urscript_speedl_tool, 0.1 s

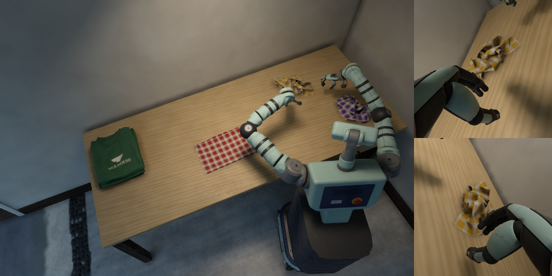R 610 1467 1191, 0 100 -2, -78 1 62, 35, tips 12 16 104, 18 63 105, 3 63 105. L 350 1465 1088, 0 100 -2, -25 -2 -97, 36, tips 12 -15 105, 18 -64 105, 3 -64 105. Base. Camera 2394, -8 86 50, 100 9 0

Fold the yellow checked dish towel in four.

speedl(in_tool([0.001, -0.006, 0.087, 0.00, 0.00, 0.00]), a=5) # right
rq_move(145) # right
set_thumb([0.000, 0.000, 0.000]) # right
set_index([0.000, 0.000, 0.000]) # right
set_middle([0.000, 0.000, 0.000]) # right
speedl(in_tool([0.004, -0.001, 0.085, 0.00, 0.00, 0.00]), a=5) # left
rq_move(140) # left
set_thumb([0.000, 0.000, 0.000]) # left
set_index([0.000, 0.000, 0.000]) # left
set_middle([0.000, 0.000, 0.000]) # left
set_base([0.000, 0.000, 0.00])
